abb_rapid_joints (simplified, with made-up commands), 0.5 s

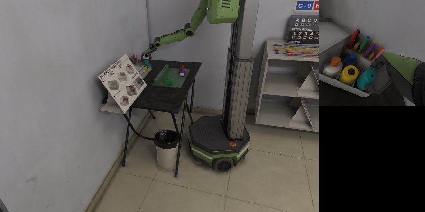R joints 22 20 51 -36 27, 588 -397 790, 7 -5 -100, 87 -48 8, 43, tips 16 18 124, 24 75 125, 6 75 125, -11 44 55. Torso joints 818. Base. Camera 497 1716 1628, 0 -85 -53, -100 4 -6
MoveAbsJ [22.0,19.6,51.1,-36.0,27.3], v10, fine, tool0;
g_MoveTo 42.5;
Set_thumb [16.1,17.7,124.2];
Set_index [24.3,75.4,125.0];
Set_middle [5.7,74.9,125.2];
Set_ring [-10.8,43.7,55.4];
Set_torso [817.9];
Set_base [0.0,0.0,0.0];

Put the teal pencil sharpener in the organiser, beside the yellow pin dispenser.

MoveAbsJ [23.8,19.0,45.3,-31.8,24.5], v50, fine, tool0;
g_MoveTo 27.5;
Set_thumb [17.1,39.7,119.2];
Set_index [23.0,63.4,122.9];
Set_middle [5.5,65.1,122.8];
